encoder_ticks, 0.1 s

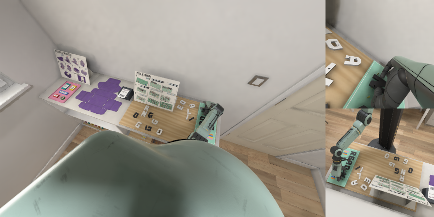R joints -1 28 55 18 -51 -27, 744 80 42, -2 3 -100, 93 37 -1, 20, tips 22 29 129, 23 82 131, 8 54 76, -13 52 67. Torso joints 792. Base. Head 41 58. Camera 82 45 937, 40 34 -85, 65 -76 0
2036,2372,2674,2249,1473,1740,20,22,29,129,23,82,131,8,54,76,-13,52,67,792,0,0,2048,2510,2712

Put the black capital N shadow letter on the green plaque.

2036,2373,2669,2250,1478,1739,5,23,37,126,24,73,127,8,53,77,-13,52,67,792,0,0,2048,2509,2712
